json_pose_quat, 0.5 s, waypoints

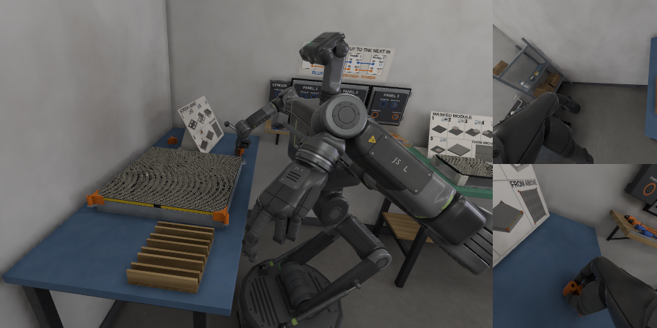R 185 -608 27, 21 -14 -97, -55 -83 0, 1, tips 15 34 124, 16 56 125, 7 44 68, -9 41 60, -21 40 55. L 357 474 347, 0 0 -100, -86 -51 0, 95, tips 15 8 124, 24 -101 126, 7 -101 125, -10 -40 66, -22 -39 60. Base. Camera 499 792 651, -23 -87 -44, -97 22 7
{"right": {"position": [0.185, -0.608, 0.027], "rotation": [0.038, 0.950, -0.285, 0.124], "gripper": 0.001, "thumb": [0.015, 0.034, 0.124], "index": [0.016, 0.056, 0.125], "middle": [0.007, 0.044, 0.068], "ring": [-0.009, 0.041, 0.060], "little": [-0.021, 0.040, 0.055]}, "left": {"position": [0.357, 0.474, 0.347], "rotation": [0.002, -0.867, 0.497, 0.001], "gripper": 0.095, "thumb": [0.015, 0.008, 0.124], "index": [0.024, -0.101, 0.126], "middle": [0.007, -0.101, 0.125], "ring": [-0.010, -0.040, 0.066], "little": [-0.022, -0.039, 0.060]}, "base": [0.000, 0.000, 0.000]}

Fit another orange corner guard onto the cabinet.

{"right": {"position": [0.186, -0.595, 0.102], "rotation": [0.045, 0.919, -0.374, 0.112], "gripper": 0.000, "thumb": [0.018, 0.054, 0.116], "index": [0.019, 0.037, 0.117], "middle": [0.007, 0.045, 0.064], "ring": [-0.010, 0.042, 0.057], "little": [-0.021, 0.041, 0.052]}, "left": {"rotation": [0.001, -0.868, 0.497, 0.001], "gripper": 0.094, "middle": [0.007, -0.102, 0.125], "little": [-0.021, -0.039, 0.059]}}
